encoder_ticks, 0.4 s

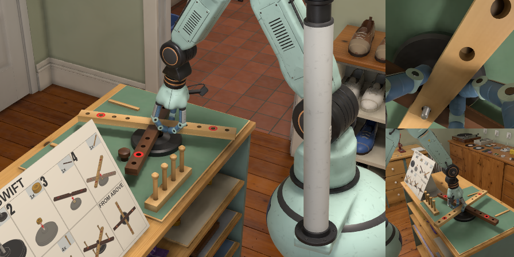R joints 7 21 121 -1 23 -114, 432 -61 924, 14 -4 -99, -30 95 -8, 25, tips 0 -30 147, 7 14 141, -6 14 141. Torso joints 291. Base. Camera -315 1208 1863, 39 -74 -54, -88 -48 2
2130,2292,3423,2041,2306,748,25,0,-30,147,7,14,141,-6,14,141,291,0,0,2048

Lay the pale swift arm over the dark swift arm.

2135,2292,3426,2050,2299,703,10,0,-3,136,-2,-1,133,3,-1,133,291,0,0,2048
